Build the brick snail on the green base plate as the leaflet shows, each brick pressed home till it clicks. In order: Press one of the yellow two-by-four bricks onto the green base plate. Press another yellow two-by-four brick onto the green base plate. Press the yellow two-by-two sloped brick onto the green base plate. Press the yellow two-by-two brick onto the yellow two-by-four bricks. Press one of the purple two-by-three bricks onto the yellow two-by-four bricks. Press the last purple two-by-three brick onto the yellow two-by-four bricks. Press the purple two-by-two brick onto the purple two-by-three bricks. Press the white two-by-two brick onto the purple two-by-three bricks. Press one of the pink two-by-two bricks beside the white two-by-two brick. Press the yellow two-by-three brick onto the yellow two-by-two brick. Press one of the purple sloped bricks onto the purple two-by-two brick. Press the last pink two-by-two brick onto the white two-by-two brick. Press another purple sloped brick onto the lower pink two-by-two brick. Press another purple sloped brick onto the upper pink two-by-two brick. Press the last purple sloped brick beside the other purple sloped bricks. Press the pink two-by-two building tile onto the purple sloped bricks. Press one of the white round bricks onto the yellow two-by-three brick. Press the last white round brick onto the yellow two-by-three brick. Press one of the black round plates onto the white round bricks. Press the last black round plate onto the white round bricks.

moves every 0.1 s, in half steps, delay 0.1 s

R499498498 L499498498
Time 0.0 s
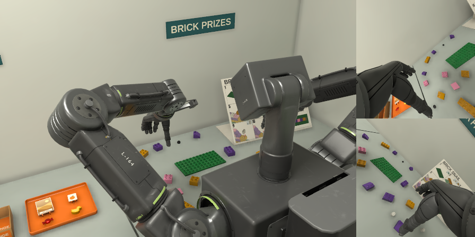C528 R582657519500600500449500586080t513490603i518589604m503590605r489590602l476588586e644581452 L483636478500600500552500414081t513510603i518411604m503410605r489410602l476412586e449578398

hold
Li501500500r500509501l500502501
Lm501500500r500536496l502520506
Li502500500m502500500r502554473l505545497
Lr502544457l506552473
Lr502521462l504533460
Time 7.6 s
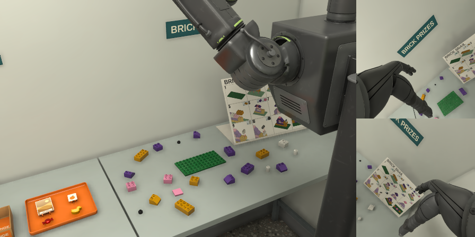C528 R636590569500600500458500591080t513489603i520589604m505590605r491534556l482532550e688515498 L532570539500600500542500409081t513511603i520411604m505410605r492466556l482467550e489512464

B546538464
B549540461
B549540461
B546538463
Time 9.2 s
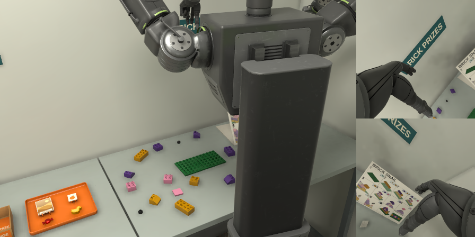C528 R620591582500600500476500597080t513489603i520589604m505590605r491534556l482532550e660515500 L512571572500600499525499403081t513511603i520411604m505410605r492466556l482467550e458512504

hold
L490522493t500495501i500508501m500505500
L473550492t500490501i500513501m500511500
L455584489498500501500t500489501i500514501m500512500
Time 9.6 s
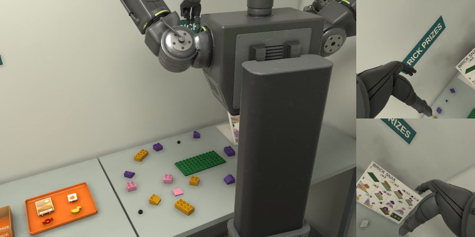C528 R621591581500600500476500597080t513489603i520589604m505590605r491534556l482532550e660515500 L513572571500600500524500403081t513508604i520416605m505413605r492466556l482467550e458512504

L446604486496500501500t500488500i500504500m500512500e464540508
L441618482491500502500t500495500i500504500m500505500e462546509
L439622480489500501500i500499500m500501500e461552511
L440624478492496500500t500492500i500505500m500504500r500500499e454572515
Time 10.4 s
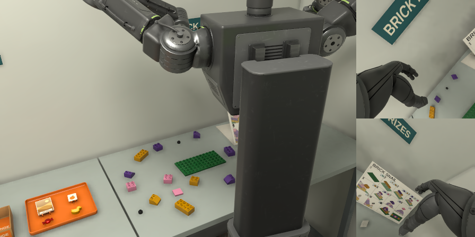C528 R620591582500600500476500597080t513489603i520589604m505590605r491534556l482532550e660515500 L494610566500600493530494405052t513492605i520427606m505428605r492466555l482467550e444531508

L437626479501468496500m500499500
L439624480496464493500
L439622482487462488500e471594493
L439624482482460484500e476592491
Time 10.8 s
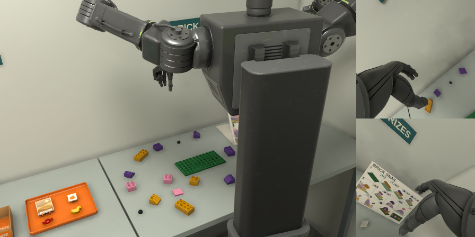C528 R620591582500600500476500597080t513489603i520589604m505590605r491534556l482532550e660515500 L484631563504600493547492412054t513494605i520428606m505427605r492466555l482467550e438546509

L436626483480460484500e474600482
L435628481482460484500e480596477
L435626481487460488500e486598477
L437624479499462498500e495592482
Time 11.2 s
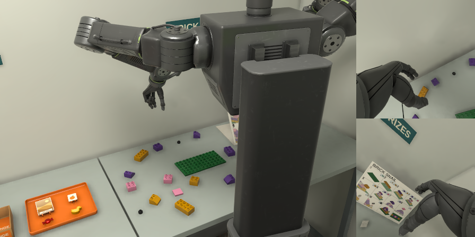C528 R620591582500600500476500597080t513489603i520589604m505590605r491534556l482532550e659515500 L473655560517597484566476429054t513494605i520428606m505427605r492466555l482467550e434566505

L440622478510464509500e506584493
L444620477517466522500
L448620478519470527500
L451612481519474527500
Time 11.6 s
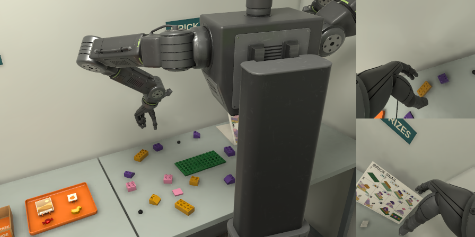C528 R620591581500600500476500597080t513489603i520589604m505590605r491534556l482532550e659515500 L464673557514599491579483441054t513494605i520428606m505427605r492466555l482467550e434577504

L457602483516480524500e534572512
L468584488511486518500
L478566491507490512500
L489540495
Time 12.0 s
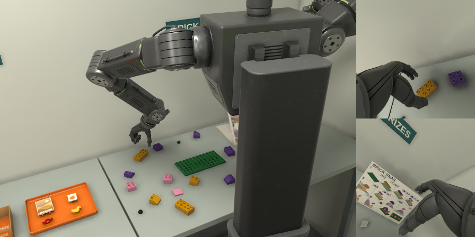C528 R620591582500600500476500597080t513489603i520589604m505590605r491534556l482532550e659515500 L456691554501600499587499450054t513494605i520428606m505427605r492466555l482467550e441591506

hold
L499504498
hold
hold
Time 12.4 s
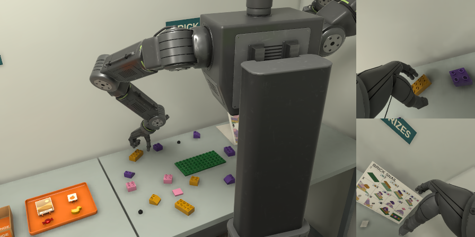C528 R620591582500600500476500597080t513489603i520589604m505590605r491534556l482532550e659515500 L456693554500600500587500451054t513494605i520428606m505427605r492466555l482467550e442593507

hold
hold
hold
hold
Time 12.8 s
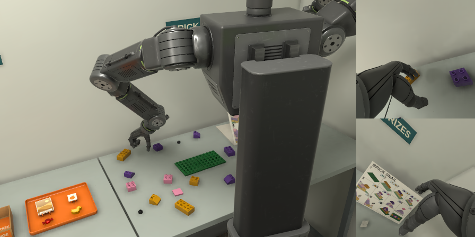C528 R620591582500600500476500597080t513489603i520589604m505590605r491534556l482532550e659515500 L456693554500600500587500451054t513494605i520428606m505427605r492466555l482467550e442593507

hold
L482490499
L462480501500498500500
L436476504500496500500
L421478508500494500500
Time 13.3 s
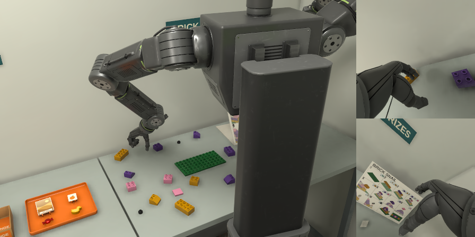C528 R620591582500600500476500597080t513489603i520589604m505590605r491534556l482532550e659515500 L453692554500600500587500451054t513494605i520428606m505427605r492466555l482467550e440592506

L415490506500492500500
L421500506
L443516504502494501500
L462524503
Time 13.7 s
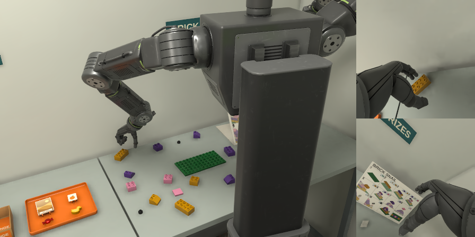C528 R620591582500600500476500597080t513489603i520589604m505590605r491534556l482532550e659515500 L440690555500600500589500455054t513494605i520428606m505427605r492466555l482467550e437589502

L481520501
L490510499
L498502499500500500500
L499500498
